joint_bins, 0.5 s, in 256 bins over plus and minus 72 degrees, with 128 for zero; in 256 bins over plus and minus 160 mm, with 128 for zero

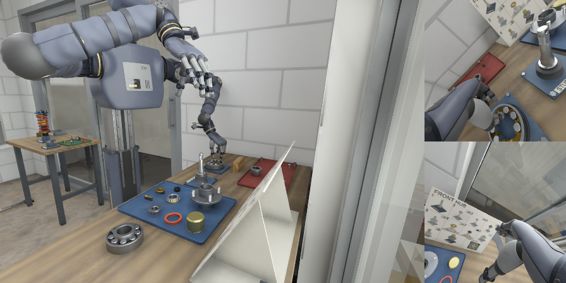R joints 82 31 -63 106 -126 99 -118, 567 -101 419, 0 0 -100, 100 0 0, 96, tips 15 -12 123, 21 106 124, 4 106 125, -13 107 122, -28 104 102. L joints -17 84 -47 132 -15 -49 98, 288 330 77, 0 0 -100, -100 -5 0, 15, tips 15 -26 124, 15 -67 125, 7 -44 69, -10 -40 62, -22 -39 57. Torso joints 820. Base. Camera 965 -471 426, -65 72 -24, 74 67 2

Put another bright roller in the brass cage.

128 128 128 128 128 128 128 255 128 128 128 128 128 128 128 128 128 128 128 128 128 128 128 135 163 133 126 154 133 148 40 128 128 128 128 129 128 128 128 131 128 128 130 129 128 129 128 128 128 128
